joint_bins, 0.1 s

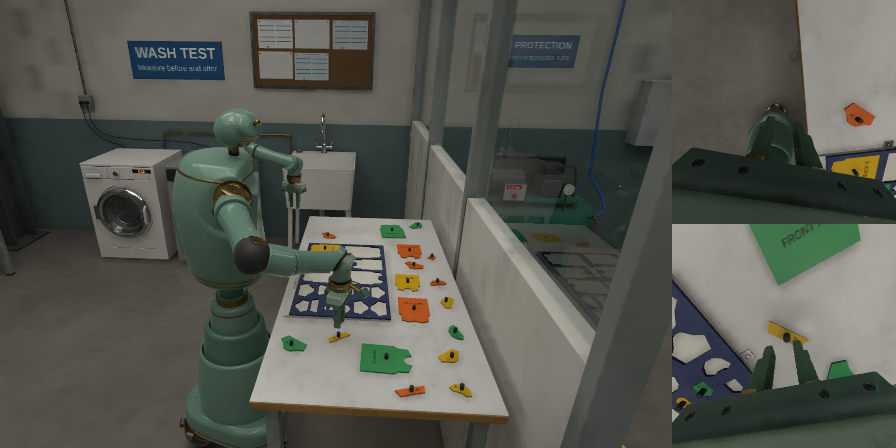R joints 76 82 -92 113 103 -84 -94, 365 -422 53, 0 1 -100, -49 -87 -1, 26. L joints 82 100 -90 128 112 -94 -68, 290 447 125, 0 1 -100, 82 -57 -1, 26. Torso joints 366. Base. Camera 175 -1469 827, 15 91 -39, 99 -16 1

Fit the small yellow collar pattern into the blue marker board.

127 128 127 127 127 131 126 60 128 128 128 128 128 128 128 61 128 128 128 128
